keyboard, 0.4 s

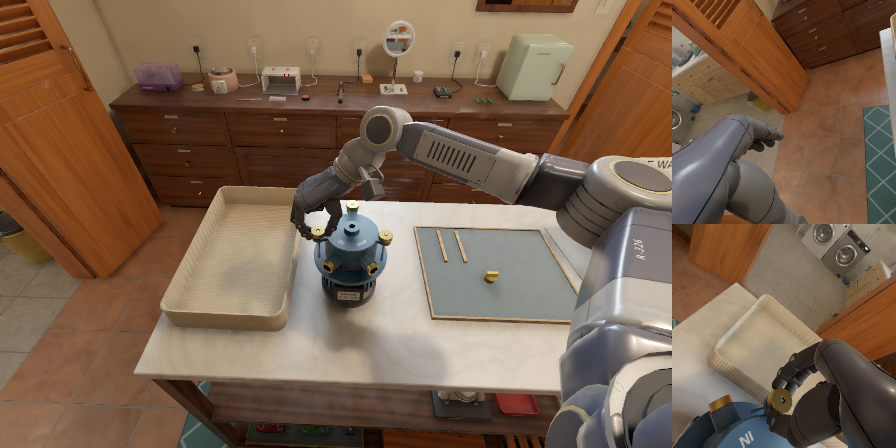R -32 435 421, 1 100 0, -100 1 0, 20, tips 15 29 124, 24 64 125, 7 64 125, -10 41 60, -21 40 54. L -492 333 180, 0 100 0, 53 0 -85, 96, tips 15 12 123, 21 -106 124, 4 -106 125, -13 -107 122, -28 -104 102. Base. Head -12 45. Camera 641, 1 70 71, 100 -1 0

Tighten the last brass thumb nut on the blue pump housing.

R> e32 x15 index 1 -1 0 ring 0 1 -2 little 0 1 -1
